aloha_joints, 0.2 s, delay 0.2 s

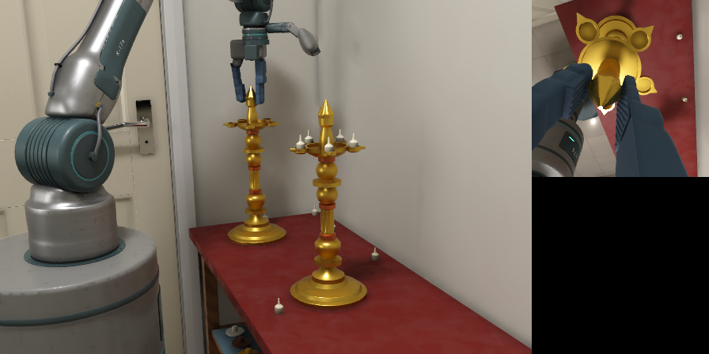R joints -36 30 74 0 76 162, 530 361 362, 0 1 -100, 80 -59 0, 29. Torso joints 127. Base. Camera -44 -1100 520, 37 90 -22, 92 -38 -3
[-0.623, 0.526, 1.286, 0.005, 1.321, 2.828, 0.33, 0.127, 0.000, 0.000, 0.000]

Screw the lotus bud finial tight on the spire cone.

[-0.630, 0.561, 1.231, 0.004, 1.351, 2.180, 0.49, 0.127, 0.000, 0.000, 0.000]
